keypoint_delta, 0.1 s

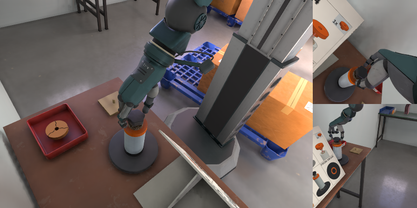R -4 361 267, -3 100 -1, -72 -3 -69, 32, tips 14 15 124, 16 79 125, 7 44 67. Camera 1329, 9 76 65, 99 -12 0

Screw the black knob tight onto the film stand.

R512501490473498523485498512t501500500i500499500m499500506
